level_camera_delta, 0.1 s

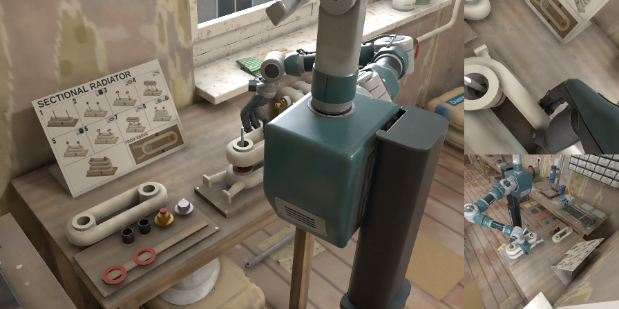R 71 838 1240, 26 90 -35, -79 41 46, 22, tips 14 25 124, 21 64 127, 4 59 125, -16 53 117, -32 70 109. Base. Camera 941, -1 59 81, 100 1 0

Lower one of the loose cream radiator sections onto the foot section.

R500500500499501500485t495535486i499484495m501486493r505488493l504500499 B500500500
